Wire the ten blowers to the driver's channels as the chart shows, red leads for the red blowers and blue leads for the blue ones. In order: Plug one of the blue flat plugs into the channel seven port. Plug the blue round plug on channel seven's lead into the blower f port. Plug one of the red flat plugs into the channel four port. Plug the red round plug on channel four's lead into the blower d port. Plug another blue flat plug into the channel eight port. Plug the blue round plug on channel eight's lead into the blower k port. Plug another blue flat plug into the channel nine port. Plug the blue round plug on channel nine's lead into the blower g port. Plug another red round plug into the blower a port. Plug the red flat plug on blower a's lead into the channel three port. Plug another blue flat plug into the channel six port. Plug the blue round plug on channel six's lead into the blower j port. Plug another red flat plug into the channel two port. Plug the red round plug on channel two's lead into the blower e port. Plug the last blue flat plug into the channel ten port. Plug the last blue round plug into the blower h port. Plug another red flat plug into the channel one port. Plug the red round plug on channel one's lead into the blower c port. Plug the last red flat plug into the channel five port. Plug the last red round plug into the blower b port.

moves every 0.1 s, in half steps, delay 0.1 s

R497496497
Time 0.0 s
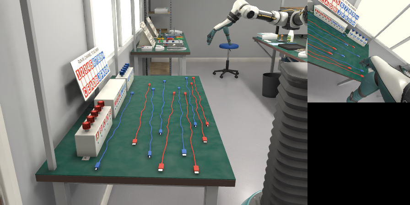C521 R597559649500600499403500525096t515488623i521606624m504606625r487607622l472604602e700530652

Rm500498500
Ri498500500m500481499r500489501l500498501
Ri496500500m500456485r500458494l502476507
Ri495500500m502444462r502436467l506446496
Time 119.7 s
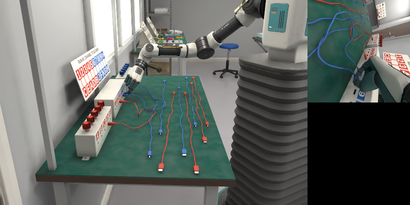C521 R469614596446584502500502400002t517535624i516559626m507545563r490543556l478541551e571561620

R486496504502492501500
R486496504502494501500
R486496504
R489498501502504501500t500531486i506468484
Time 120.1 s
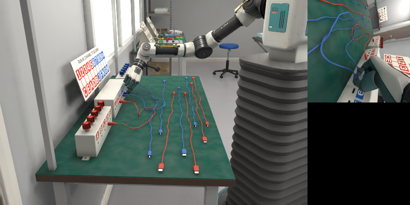C521 R467614597446584500505503400002t518535624i516559626m507545563r490543556l478541551e568560617

hold
hold
hold
R500496500t498527488i505470485
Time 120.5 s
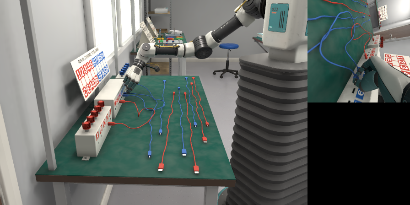C521 R467614597446584501504503400001t518536624i516560626m507545563r490543556l478541551e567560616

R507496498500500500500t498519493i503479492
R507496498500498500500t500507498i501493498
Rt501499500i500501500
Rt501497500i500503500
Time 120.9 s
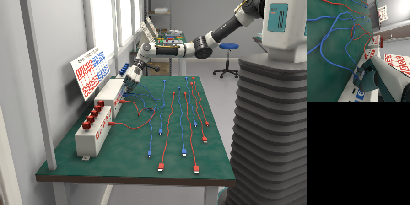C521 R467614596446584500504503400003t518534624i516560626m507545563r490543556l478541551e568560618

R504496498t501496500i500504500
Rt499495500i499505499m500499505r500500503l500500503
Rt498497500m500499504r500499504l500499503
Rt497499500m499500506r500498507l501498506
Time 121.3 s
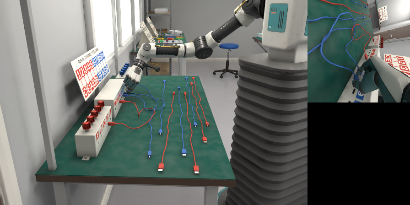C521 R467614596446584500504503400009t518529624i516564626m507544565r490543558l478541552e569560618

Ri499503500m499500504l500499504
Rm499500504r500500503l500500503
Ri499502500m500501503r500500502l500500502
Rm500500502r500500502
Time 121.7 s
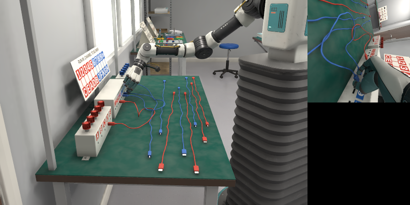C521 R467614597446584500504503400010t515529624i515565625m506544570r490541563l478540557e569560618

Ri499502500m500500502
R503494497m500500502l500500501
R506486499m500500502r500499501
R510474498500502500500i499502501m500500502
R517460496500506497500i499500501l501499501
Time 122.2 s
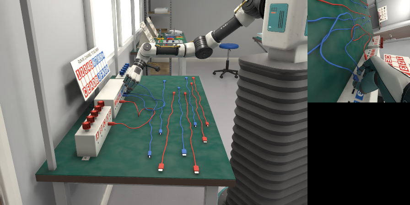C521 R468613596446584500505503400010t515529624i515566625m506544573r490541565l478540559e569560618

R523450491501512493500i500498500
R528456485500520487500t500505499i501495499l501500500
R528468479500526482500t499500500i501498500
R525482479497530479500t500499500i500499500
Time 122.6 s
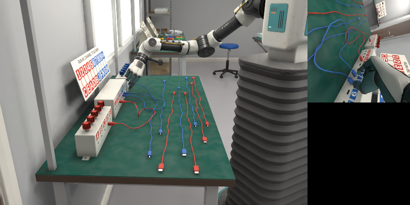C521 R472605595451587505496503400009t515530624i515565625m506544574r490540566l479539560e573559624

R524490478495532478500
R524496478495532478500
R521498478494532479500
R521498478491532480500
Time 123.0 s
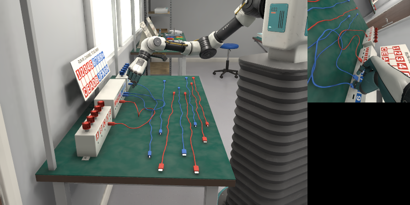C521 R477603591467594512474503404010t515529624i515564625m506544574r490540566l479539559e575562623

R519498480491532480500
R519500480490532481500
R521500481490532481500
R523500482488532483500
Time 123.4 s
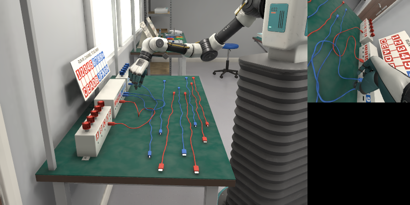C521 R482604586485598511452502412010t515529624i515564625m506544574r490540566l479539559e576564621

R521500481486532483500
R521500481484532484500
R521500481484532484500
R523502482484532484500
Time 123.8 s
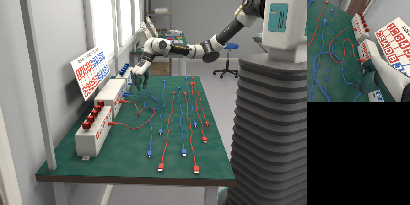C521 R487605583499600503433502426010t515529624i515564625m506544574r490540566l479539559e578566621

R523502482483532486500
R523500485482532487500
R523500485481532489500
R524500484481532492500
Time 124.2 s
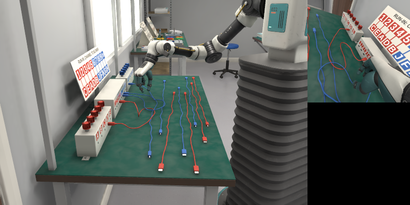C521 R491606579509599489417501444010t515529624i515564625m506544574r490540566l479539559e582567623

R524502484481532492500
R524502484479532491500
R523502482480532493500
R524502481478532495500
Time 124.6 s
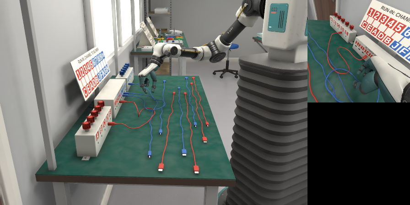C521 R496606575511595472407501464010t515529624i515564625m506544574r490540566l479539559e588568627

R525502482478532495500
R524502484478530498500
R523502485480528499500
R519502487484524500500
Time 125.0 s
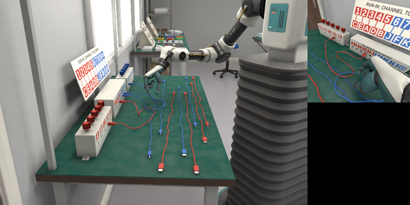C521 R501607571506589456401500487010t515529624i515564625m506544574r490540566l479539559e596569630

R515500489488518498500
R508498494493510499500
R503500497
hold
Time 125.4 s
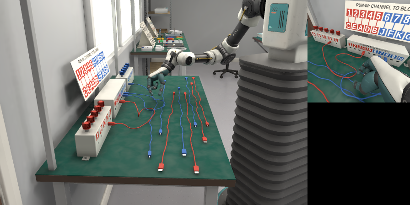C521 R504607569500585447400500501010t515529624i515564625m506544574r490540566l479539559e602571630

hold
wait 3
R500498497
hold
hold
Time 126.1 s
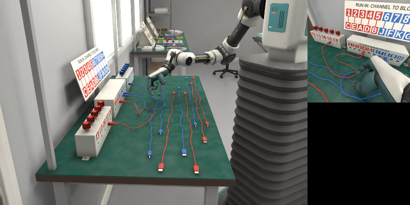C521 R504608569499585447400500501010t515529624i515564625m506544574r490540566l479539559e602572629

hold
B501502500
B505508500
B510516500
B515526500
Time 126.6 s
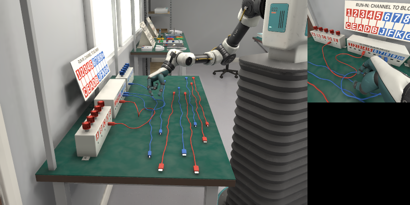C521 R504608568499585447400500501010t515529624i515564625m506544574r490540566l479539559e602572628

B519534501
B524541501
B528547501
B530551501
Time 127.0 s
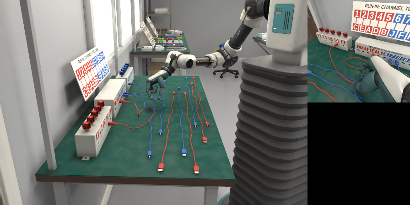C521 R503607551499585447400500500010t515529624i515564625m506544574r490540566l479539559e600572611

B532555501
B534558501
B535559501
B534558501
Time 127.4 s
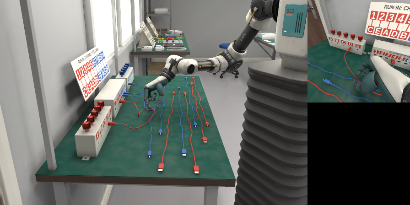C521 R500608524500585447400500500010t515529624i515564625m506544574r490540566l479539559e598572584

B533557501
B532556501
B529551501
B526545501
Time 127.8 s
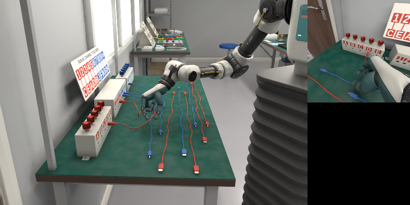C521 R498608494500585447400500500010t515529624i515564625m506544574r490540566l479539559e596572556

B523538500
R502498504 B519532500
B514524500
B509515500
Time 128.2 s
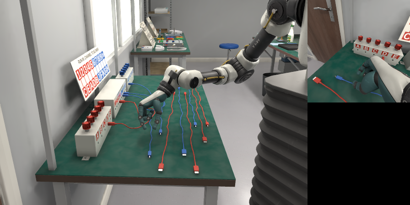C521 R497608474500585447400500500010t515529624i515564625m506544574r490540566l479539559e594571536

hold
hold
hold
hold
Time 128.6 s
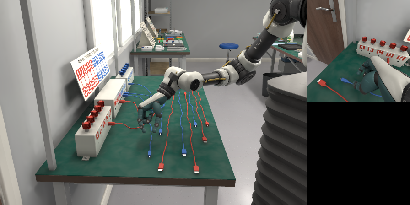C521 R497608469500585447400500500010t515529624i515564625m506544574r490540566l479539559e594571532

hold
hold
hold
hold
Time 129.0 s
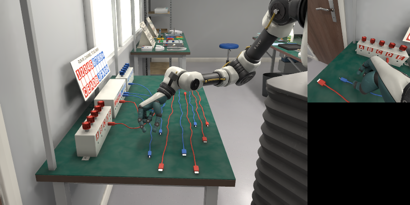C521 R497608470500585447400500500010t515529624i515564625m506544574r490540566l479539559e594572531

hold
R502504486
R501510467
R502518454500502500500
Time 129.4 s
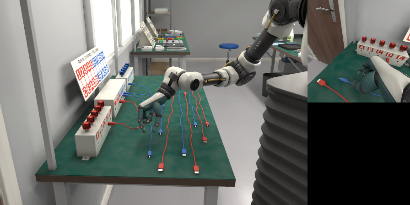C521 R497608469500585447400500500010t515529624i515564625m506544574r490540566l479539559e595573530

R501526452
R502536457500502500500
R500542469
R500542482
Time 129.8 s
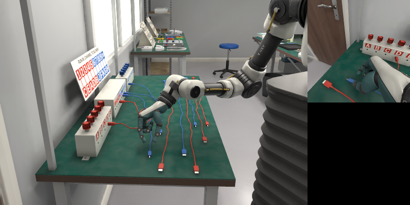C521 R497614460499585447400500501010t515529624i515564625m506544574r490540566l479539559e597582515

R501534493
R503524497
R501514498
hold
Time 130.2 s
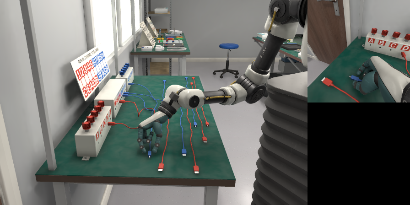C521 R497622457499585447400500501010t515529624i515564625m506544574r490540566l479539559e598584509

hold
hold
Rt499504500i500495500
hold
Rt499505500
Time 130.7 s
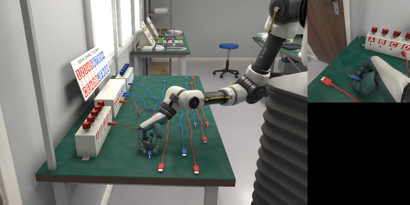C521 R497623457499585447400500501009t516529624i515564625m506544574r490540566l479539559e598584509

Rt500506500i501495500
Rt499506500i500495500
Rt499507499i501495500
Rt499508499i500499500
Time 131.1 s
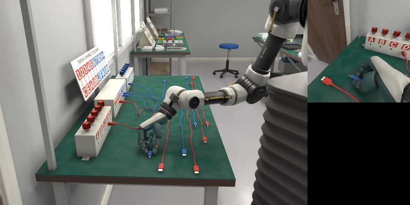C521 R497623457499585447400500501004t516532625i516558626m506544574r490540566l479539559e598584509

Rt499508498i501494498
Rt500513496i502489496m500500497r500500497l500500498
Rt501516494i503484494
Rt500516494m500500497r500500497l500500497
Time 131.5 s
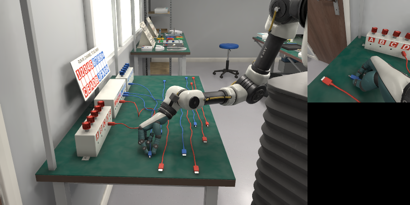C521 R497623457499585447400500501001t516534625i516556626m506544574r490540565l479539559e598584509

Rt500517494i502484494m500500497r500500497
Ri502485494m500500497r500500497l501501498
Rm500500497r500500497l501501498
hold
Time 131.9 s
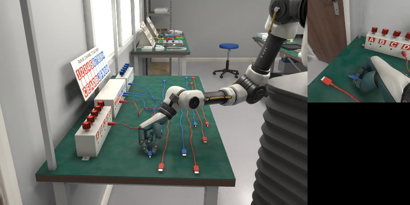C521 R497623457499585447400500501001t516534625i516556626m506544569r490540561l479540556e598584509

R501494498t501523492i504479491m500500497r500500497l500500498
R501486498t502525491i504477490m500500497l500500498
R501468498500502500500t502522492i504480491m500500497r500501498l500500498
R500450500t501514496i502486495m500500497r500501498l500501498
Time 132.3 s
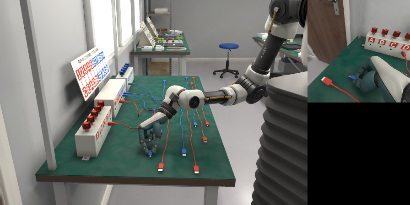C521 R497622457499585447400500501000t515535625i516556626m506544566r490540558l479540553e598584510

R496438515502510501500t501512497i502488496
R492434538502522501500t501512496m500501498r499501499
R489442554500530500500l500501499
R487458562500536500500r499502499
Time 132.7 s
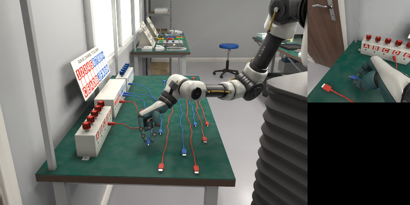C521 R496610461495585447400500510001t515534625i516556626m506544563r490541557l479541551e597582515

R486474567500538500500t502515495i503486494
R486482564500538500500t501513496i502487495
R486488564500538500500t501512497i502488496r500501500
R485490565500540500500t501513496i501487495
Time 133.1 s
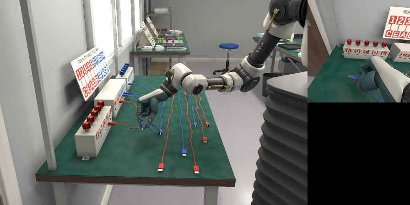C521 R492604476481585450407500536001t516534625i517556626m506545563r490542556l478542551e597576525

R485492565500538500500t501512497i502488496
R484490562500538500500t501512496
R484492562500538500500
R485492565502540501500
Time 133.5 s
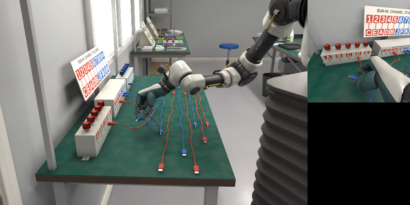C521 R488602490468585457420500561001t516534625i516556626m506545563r490543556l478542551e596572531

R486492564503540500500
R484490562501540498500
R483490564500538500500t502513496i503487495
R483490564500538500500t502512497i502488496
